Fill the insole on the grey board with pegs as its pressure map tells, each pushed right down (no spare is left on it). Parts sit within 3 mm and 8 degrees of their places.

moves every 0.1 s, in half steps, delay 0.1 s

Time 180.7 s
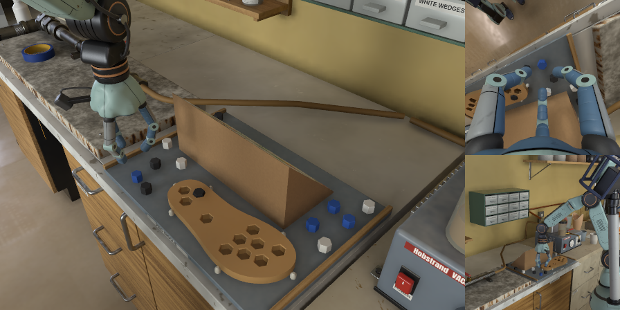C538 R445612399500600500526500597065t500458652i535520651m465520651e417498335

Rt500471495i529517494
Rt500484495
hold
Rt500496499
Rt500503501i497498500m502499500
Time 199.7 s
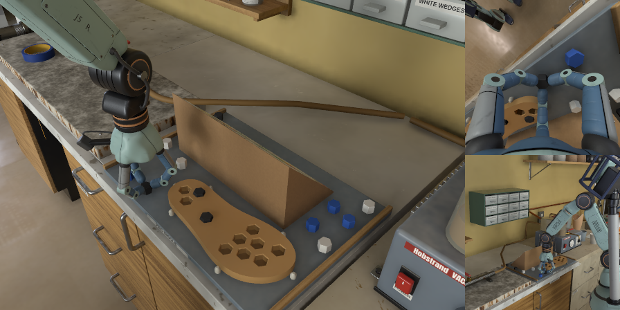C538 R452631390500600500543500590017t500484633i515509632m486508633e424503341

Rt500498500i496498500m500500499
R500502500t500502498i497498498m504497497
Rt500506496i493496495m508495494
Rt500508496i493496494m509494494
Rt500505497i495497496m507496496
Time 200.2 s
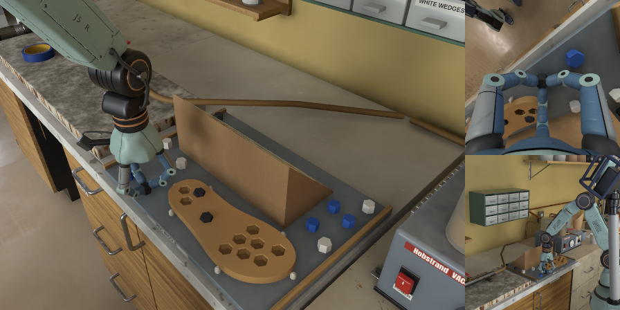C538 R452630390500600500543500590014t500484632i513508632m487508632e424502341

R500500500t500505497
R500486500t500506497i493496495m508495495
R500472500i492495495
R503460499500496500500t500505497i494496495m507495495
R507458495500490500500i494496496
R522470480500484500500
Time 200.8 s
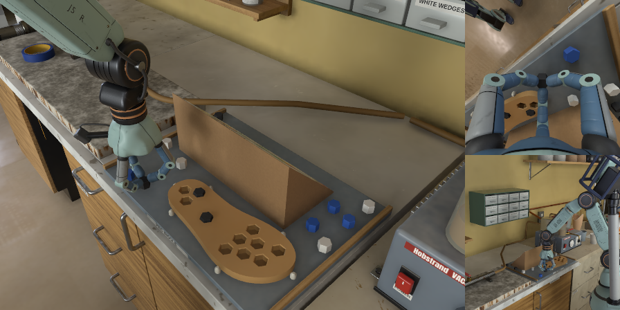C538 R453624390500600500541500591014t500484632i513508632m488508632e421500336

R542486466500480500500m507495496
R560496451500478500500
R573500440500478500500
R581500433498478499500t500506497i493496495m507495495
R578500434498478499500t500506496i492495494m508494494
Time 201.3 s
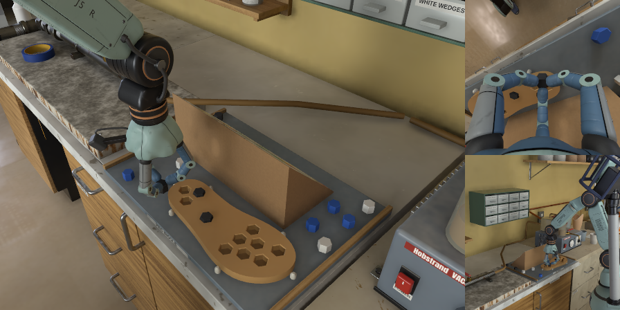C538 R467621378500600501523499597014t500484632i513507632m488508633e425499331

R579500432498478499500t500507495i491494493m509493493
R578500434498478499500t500508495m510493493
R578500434498478499500
R580500435498478499500
R578502434498478499500
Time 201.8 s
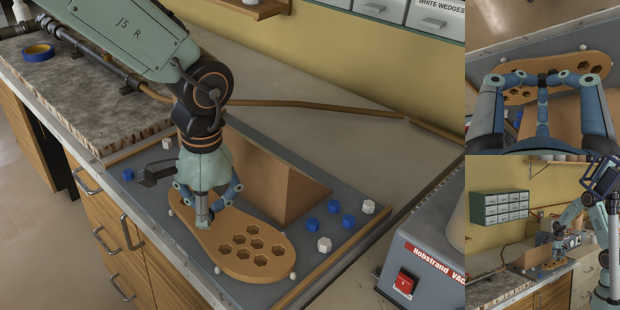C538 R489621359499600500502500600014t500484632i513507632m488507633e434501327

R574502436498478499500
R563500448498478499500
R546500462499480497500
R522500480499488497500t500506496i493495494m508494494
Rt500505497i494495495m506495495
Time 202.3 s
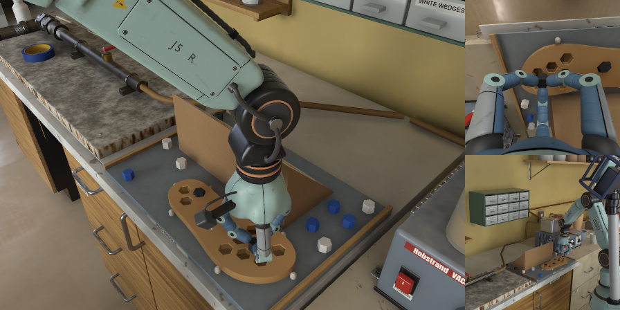C538 R506621345500600500482500598014t500484632i513507632m488507633e442504325

hold
hold
R501518503
R500534504
R501534503
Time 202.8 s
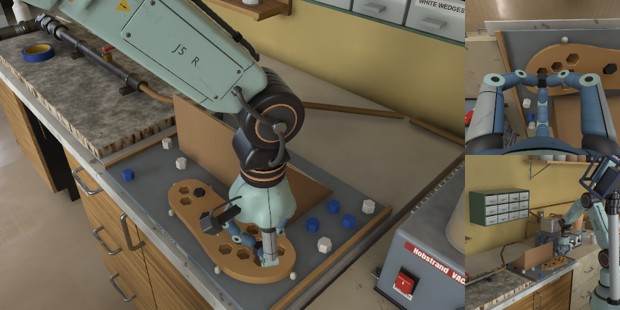C538 R506623346500600500482500598014t500484633i513507632m488507633e444505326

R500528500
R500526500
R497528501t500506496m507495495
R497520501t500507496i493495496m508495495
Rt500508496i492495495m509494494
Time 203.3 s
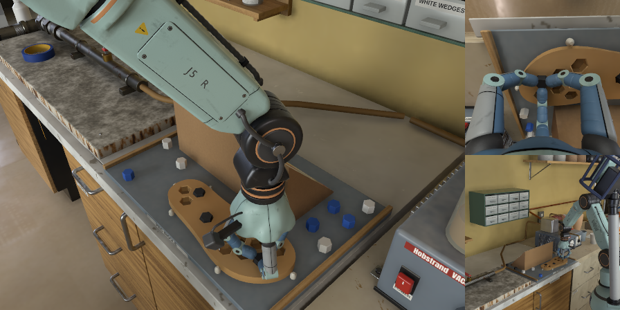C538 R506630346501600500482500598015t500483632i513507631m487507632e447507327

Ri492494494
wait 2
R500500500
R500492500
R500492500
R500494500t500506496i495496496m506495496
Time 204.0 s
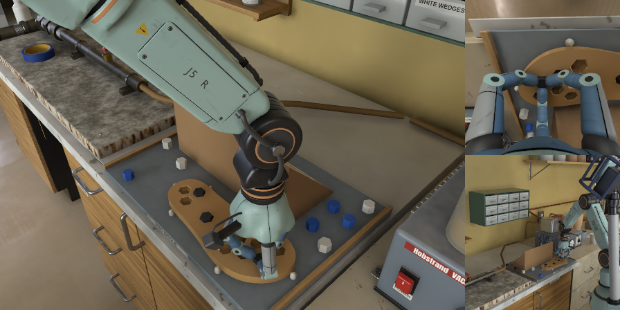C538 R506629346500600500482500598014t500484632i513507631m487507633e446507327

hold
hold
R500502500t500504497i496497497m505497497
Rt500502499i499499499m502499499
R502486501500494500500t500499500i501501500m499501500
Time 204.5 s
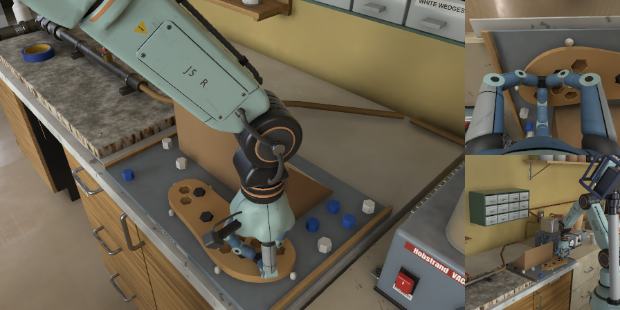C538 R506629346500600500482500598014t500484632i513507631m487507633e446507327

R506468501500488500500t500496500i503502500m497502500
R523472504500484500500t500494500i505503500m494503500
R542488507500480500500t500494500i506504501m493504500
R561498513499476502500
R573500518499476502500
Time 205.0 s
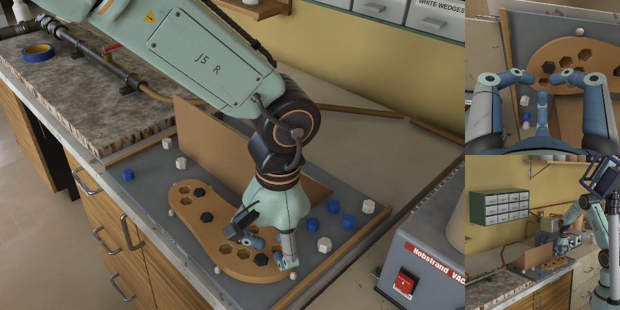C538 R515624348500600500465500594028t500477632i519510632m481511633e449509327

R577500522500476500500
R575502526501476498500
R561508522501478498500
R543512517501478498500
R522508510501486498500
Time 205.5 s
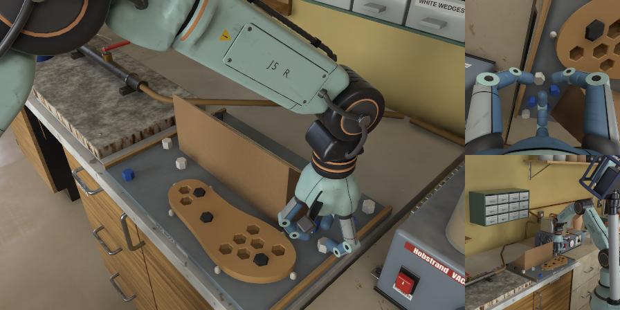C538 R533625354500600500445500584030t500476632i520511632m480511633e461520330

R507502504
hold
R500500500500500500500
hold
hold
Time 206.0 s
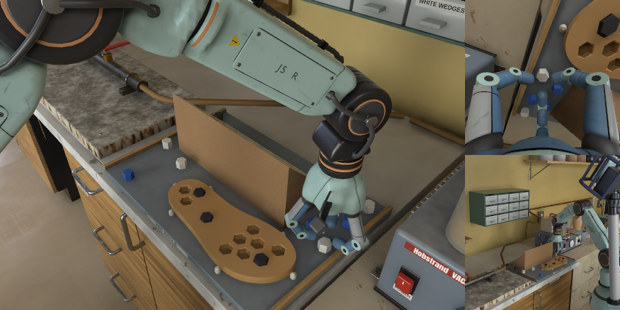C538 R534625354500600500444500583030t500476632i520511632m480511633e462521330

R500518500500498500500t500506500i496498500m505498500
R500534500
R499528502500498500500t500505500i496498500
Rt500503500i496498500m504497500
R498502499t500503500i496498500m504497500
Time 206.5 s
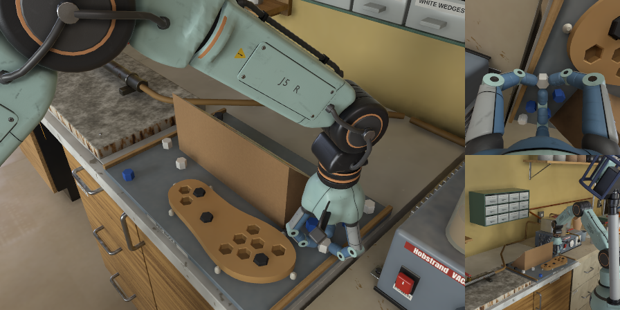C538 R534631354500600500442500582019t500483632i516509632m485509633e463523331

Rt500503500i496498500m504497500
Rt500499500i499500500m501500500
Rt500502498i496498497m505498496
R500502500t500505496i492495494m509495493
Rt500507495i490494492m511494492
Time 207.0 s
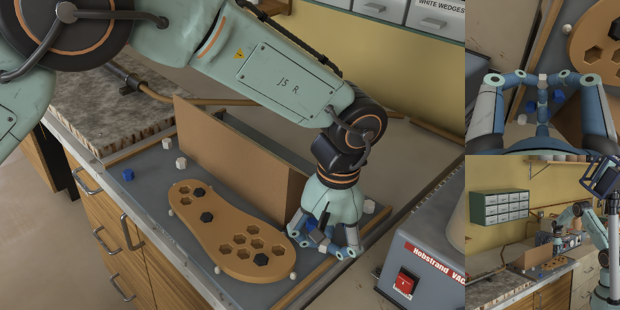C538 R534630354500600500442500582015t500484632i513508632m487507632e463523331

R500500500t500506497i492495495m508495495
R500486500t500506496m508495494
R500470500t500506497m508495495
R498460499500504500500t500504497i494496496m506496496
R494458494500508500500
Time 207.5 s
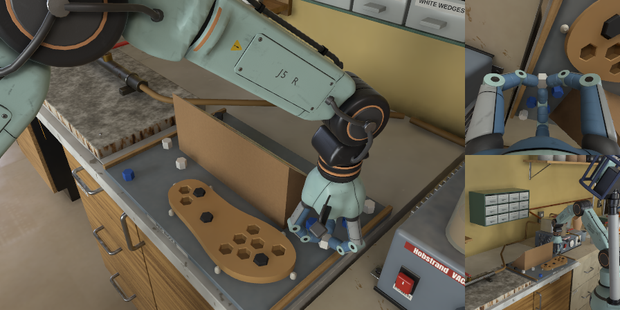C538 R533625354500600500443500582014t500484632i513507632m487507632e461520330

R482472483500512500500
R466486470500516500500
R449496456500518500500
R436498446500516500500
R431498443499516502500
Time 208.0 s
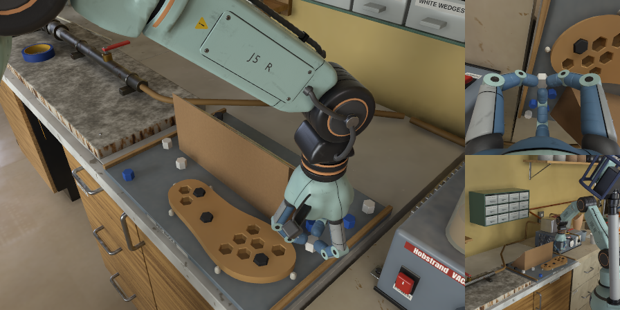C538 R523621345501600500456500590014t500484632i513507632m487507632e452511325

R432500453499518502500t500505497
R436500499500518500500t500506497i493495495m507495495
R442500546500516500500t500505497i494496496m506496496
R445500570499516502500m505496496
R447500571499518502500
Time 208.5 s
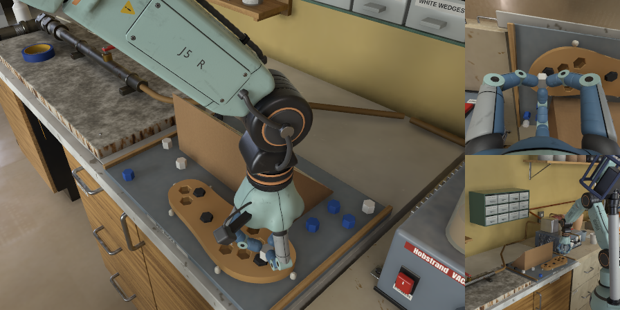C538 R506621348501600500471500596014t500484632i513507632m487507632e441504325

R456500558501518503500
R468500542502516501500
R484500521
hold
hold
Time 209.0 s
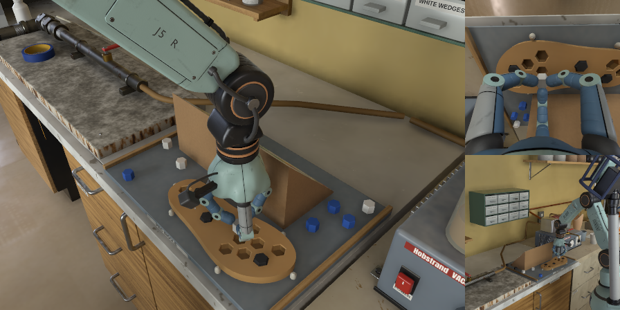C538 R498621357500600500481500598014t500484632i513507632m487507632e438503328

hold
R500518500
R500534500
R500534500
R498528499
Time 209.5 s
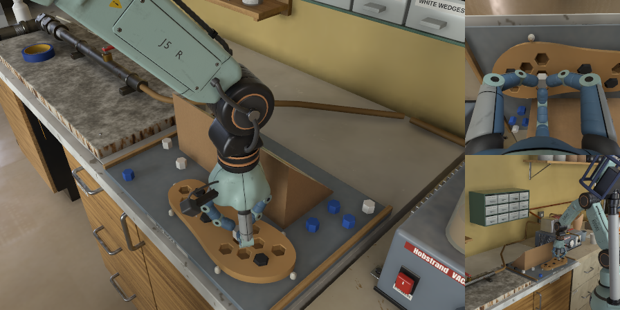C538 R498626357500600500481500598014t500484632i513507632m487507632e441505330

R498526499
R500526500i494495495m505495496
R500520500t500506497i493495495m506494496
Ri491495494m509495494
Rt500507497m510495494
hold
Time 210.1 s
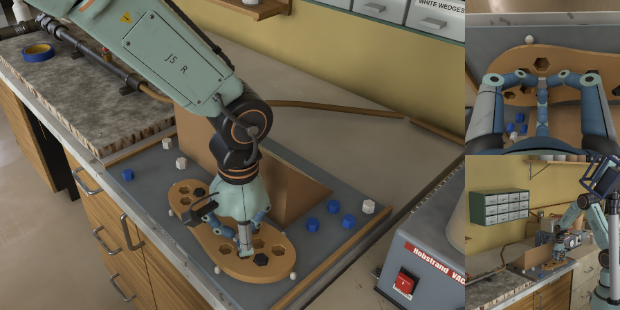C538 R498630357500600500481500598015t500484631i513507631m487507631e443506331

hold
R500500500
R500492500
R500490500
Rt500504497i493496496m507496495
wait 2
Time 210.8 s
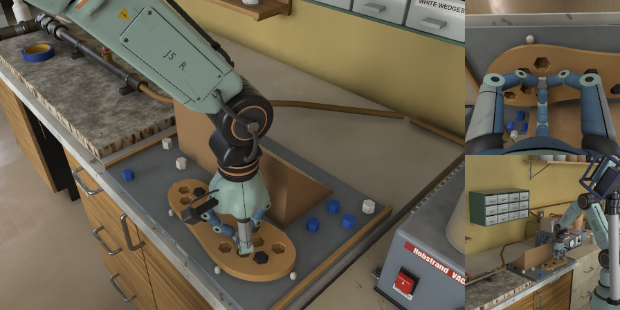C538 R498629357500600500481500598014t500484632i513507632m487507632e442506330

R500504500t500502499i497498498m503498498
Rt500501500i500501500m501500500
R501484498t500498500i502501500m498501500
R506466494t500496500i504502500m496502500
R517472477t500493500i506503500m493504500
R531488460
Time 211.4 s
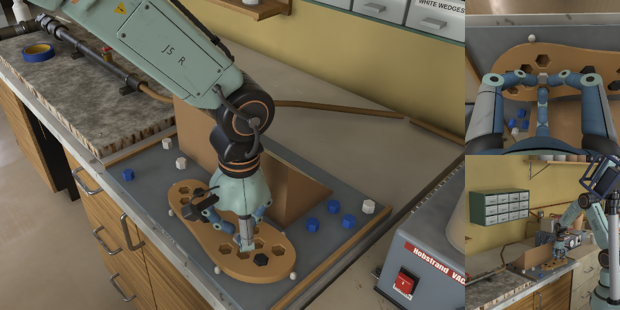C538 R499625356500600500481500598020t500481632i516509632m485509632e440504328

R547498441i504502501
R559500427
R562500422t500499501
R561500431
R564500480498498499500i500501500
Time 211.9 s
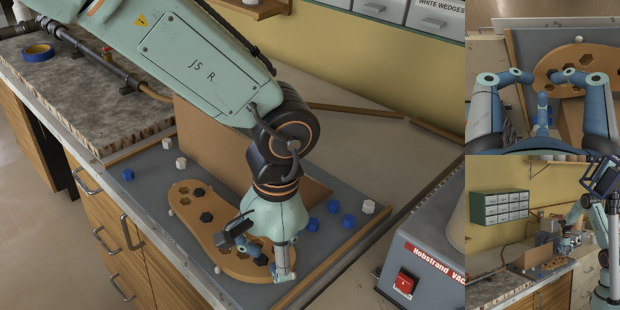C538 R513624338500600501481499598030t500476633i520511633m480511632e449507322

R566500534
R570502564
R568502570
R570500571
R569500573
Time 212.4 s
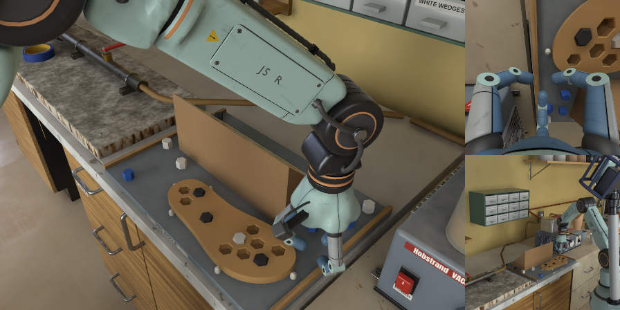C538 R532624349500600499480500598031t500476633i520512633m480511632e461520329

R567502572
R568502570501498498500
R570500571
R569500568
R557506557
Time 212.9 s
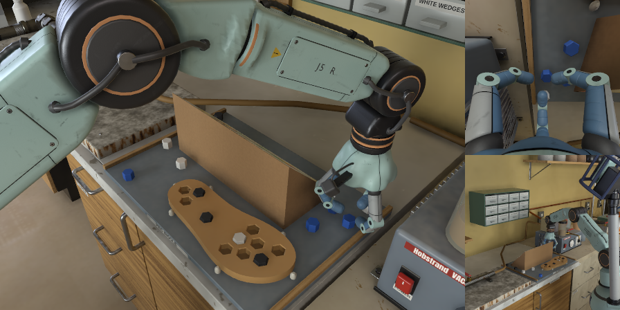C538 R551624369500600499479501598031t500476633i520512633m480511632e475543338

R541512541
R522508522
hold
hold
hold
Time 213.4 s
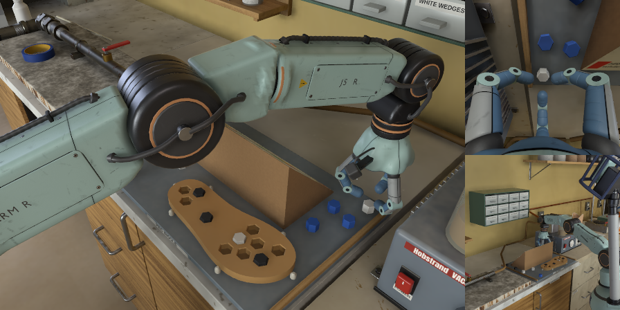C538 R558625376500600500479500598031t500476633i520512633m480511632e479556340

R500518500t500506500i496497500m504498501
R497534501500502500500
R497528501i496497500m504498500
R500512500t500504500i495497500m505497500
Rt500504500i495498500m505497500
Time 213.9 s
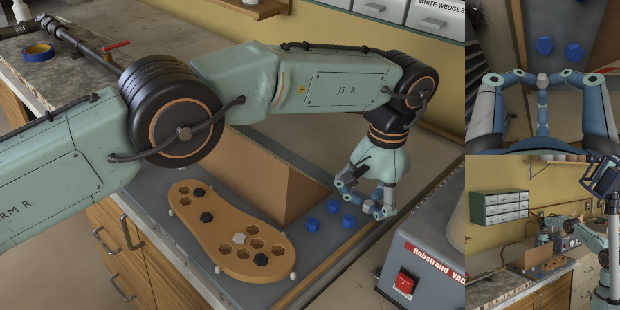C538 R558631376500600500480500598020t500482633i516509633m484509633e479556340

Rt500504500i495498500m505497500
Rt500501499i497499498m502498498
Rt500503496i493496494m506496494
Rt500506494i490494491m510494491
R500500500t500507495m511495492
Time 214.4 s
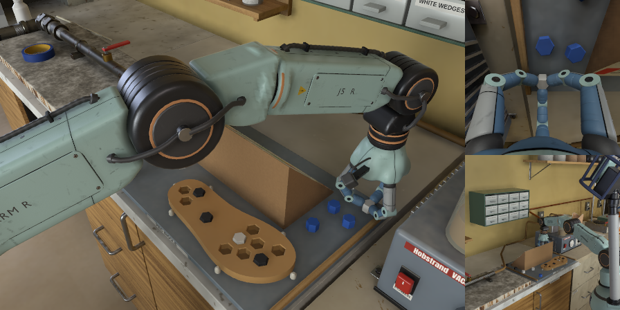C538 R558631376500600500480500598015t500484632i513507632m487507632e479557340

R500496500
R500484500
R500470500
R497460498500492500500
R492460493500484500500
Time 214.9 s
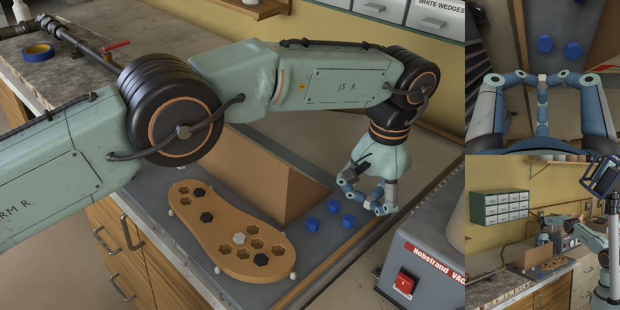C538 R558626376500600500479500598015t500484632i513507632m487507632e479554340

R478470481500474500500
R461486467499468502500
R441494449499464502500
R424498435500462500500
R418498429500464500500
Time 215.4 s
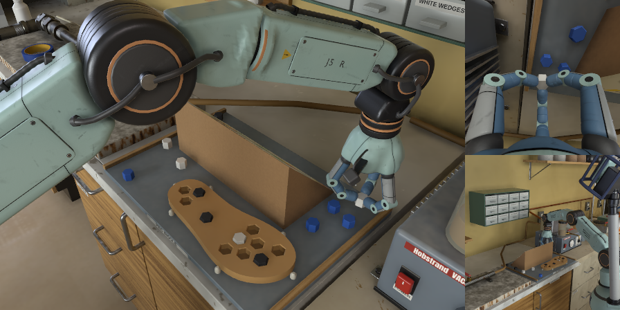C538 R547621367500600500453500588015t500484632i513507632m487507632e468530335

R418500429499464502500
R419500432499464502500
R421500433499464502500
R420500430499464502500
R420500442499464502500
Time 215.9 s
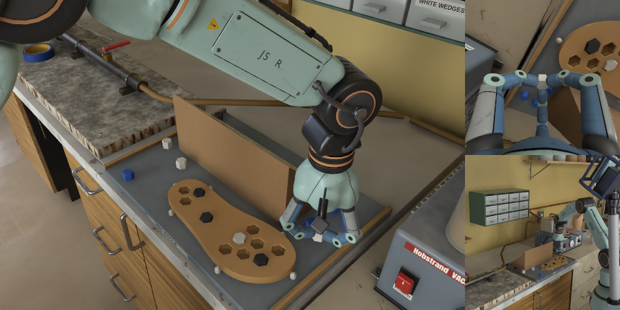C538 R525621348501600501425500567015t500484632i513507632m487507632e453511326

R425500495498464503500
R431500551498464503500
R447502562497464501500
R462502548500466500500
R480500523502480501500
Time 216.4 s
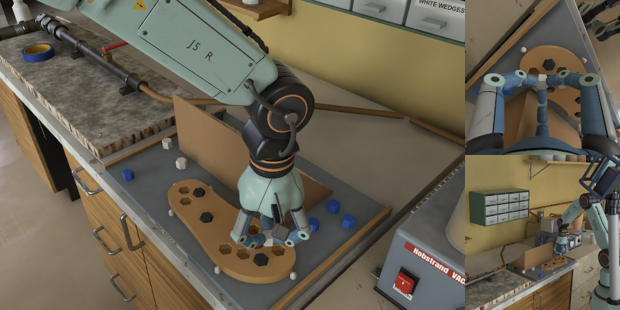C538 R507621352501600500407501537015t500484632i513507632m487507632e443505328

R493500508
hold
R502500501
hold
hold
